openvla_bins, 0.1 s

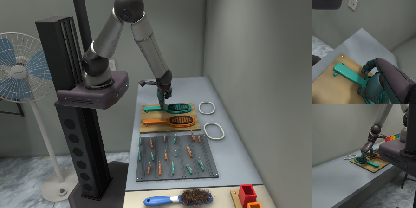R 31 3 1226, 5 87 50, 1 -50 87, 42, tips 15 17 124, 24 74 125, 7 74 125, -9 41 59, -22 41 53. Base. Camera 647, -6 -87 -49

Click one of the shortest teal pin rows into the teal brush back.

128 127 128 128 128 128 119 128 128 128 128 128 128 128 128 128 128 128 128 128 128 128 128 128 128
